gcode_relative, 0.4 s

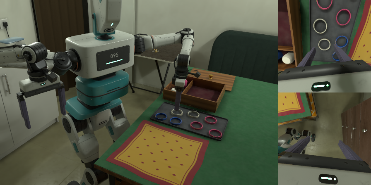R 277 -425 228, 0 0 -100, 0 -100 0, 128. L 365 271 67, 0 -1 -100, 56 -83 1, 80. Base. Camera 1089 -714 766, -64 61 -47, 68 74 3

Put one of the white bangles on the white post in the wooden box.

T2 G91 G1 X-0.4 Y1.4 Z-12.2 A0.2 B0.0 C0.1 S80.5
